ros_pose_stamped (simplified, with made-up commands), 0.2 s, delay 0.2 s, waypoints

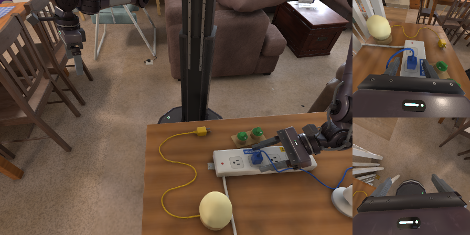R 327 -351 986, 19 -17 -97, -64 -77 0, 110. L 448 312 821, 28 -83 -49, -95 -32 1, 63. Base. Camera 798 171 1382, -61 -21 -77, -27 96 -5
right_pose: {position: {x: 0.3266, y: -0.3506, z: 0.9858}, orientation: {x: 0.932, y: -0.339, z: 0.121, w: 0.046}}
right_gripper: {position: 0.1100}
left_pose: {position: {x: 0.4478, y: 0.3120, z: 0.8210}, orientation: {x: 0.702, y: -0.501, z: 0.410, w: 0.297}}
left_gripper: {position: 0.0630}
base: {forward: 0.0000, left: 0.0000, turn_left: 0.000}

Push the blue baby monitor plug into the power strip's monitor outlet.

right_pose: {position: {x: 0.3268, y: -0.3510, z: 0.9855}, orientation: {x: 0.933, y: -0.336, z: 0.121, w: 0.047}}
left_pose: {position: {x: 0.4483, y: 0.3121, z: 0.8206}, orientation: {x: 0.701, y: -0.502, z: 0.411, w: 0.296}}
left_gripper: {position: 0.1100}
base: {forward: -0.0006, left: -0.0004, turn_left: 0.000}
